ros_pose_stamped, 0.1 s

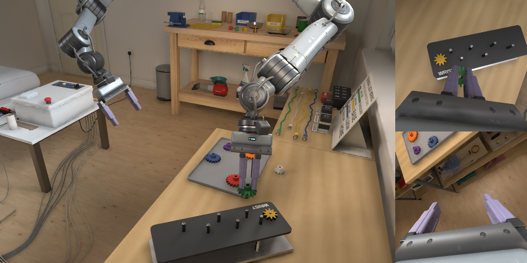R 411 15 126, -21 50 -84, 97 1 -24, 94. L 461 545 126, 43 28 -86, 55 -84 0, 17. Base. Camera 980 816 573, -68 -56 -47, -65 76 2
right_pose: {position: {x: 0.4112, y: 0.0147, z: 0.1262}, orientation: {x: -0.697, y: -0.660, z: -0.099, w: 0.264}}
right_gripper: {position: 0.0940}
left_pose: {position: {x: 0.4612, y: 0.5448, z: 0.1260}, orientation: {x: -0.923, y: -0.276, z: -0.256, w: 0.076}}
left_gripper: {position: 0.0170}
base: {forward: 0.0000, left: 0.0000, turn_left: 0.000}

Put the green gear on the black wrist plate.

right_pose: {position: {x: 0.4110, y: 0.0147, z: 0.1262}, orientation: {x: -0.696, y: -0.660, z: -0.099, w: 0.265}}
left_pose: {position: {x: 0.4823, y: 0.5842, z: 0.1315}, orientation: {x: -0.918, y: -0.292, z: -0.255, w: 0.081}}
left_gripper: {position: 0.0001}
